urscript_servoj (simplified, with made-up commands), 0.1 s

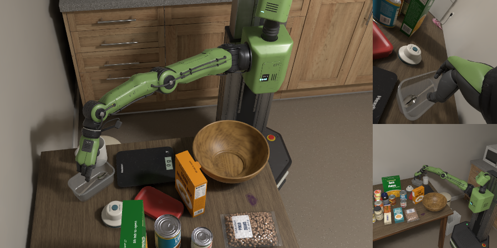R joints -63 121 17 54 131, 495 -745 85, 1 -13 -99, 96 -29 5, 29, tips 15 17 124, 15 77 125, 7 44 75, -10 40 66. Torso joints 421. Camera 1406 -569 1255, -68 12 -72, 15 99 2
servoj([-1.0921, 2.1062, 0.2932, 0.9434, 2.2914])
rq_move(179)
set_thumb([0.015, 0.017, 0.124])
set_index([0.015, 0.077, 0.125])
set_middle([0.007, 0.044, 0.075])
set_ring([-0.010, 0.040, 0.066])
set_torso([0.421])

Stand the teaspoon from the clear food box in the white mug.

servoj([-1.1003, 2.1043, 0.3043, 0.9449, 2.2278])
rq_move(194)
set_thumb([0.015, 0.023, 0.124])
set_index([0.015, 0.073, 0.125])
set_middle([0.007, 0.044, 0.073])
set_ring([-0.010, 0.040, 0.065])
